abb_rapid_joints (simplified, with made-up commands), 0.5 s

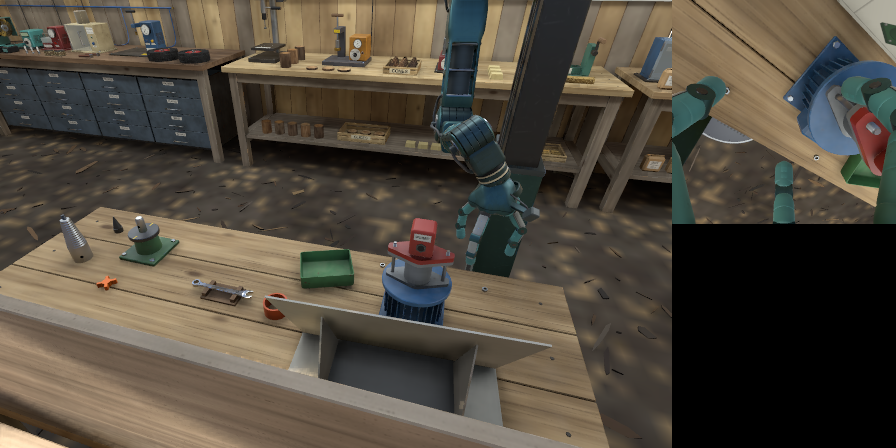R joints -99 12 100 38 -104 97, -39 372 196, 3 13 -99, 98 20 6, 105, tips 0 -61 153, 52 30 153, -53 30 153. Torso joints 834. Base. Camera 50 1076 692, 27 -78 -56, -95 -32 -1
MoveAbsJ [-99.1,12.0,100.3,38.3,-103.7,97.3], v10, fine, tool0;
g_MoveTo 105.0;
Set_thumb [0.0,-61.1,152.8];
Set_index [52.4,30.2,152.7];
Set_middle [-52.6,30.4,152.7];
Set_torso [833.9];
Set_base [0.0,0.0,0.0];

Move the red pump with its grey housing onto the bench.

MoveAbsJ [-88.5,20.5,106.0,37.2,-108.7,113.9], v300, fine, tool0;
g_MoveTo 105.7;
Set_thumb [0.0,-60.6,152.9];
Set_index [52.8,30.4,152.7];
Set_middle [-53.1,30.5,152.6];
Set_base [0.2,0.0,0.0];
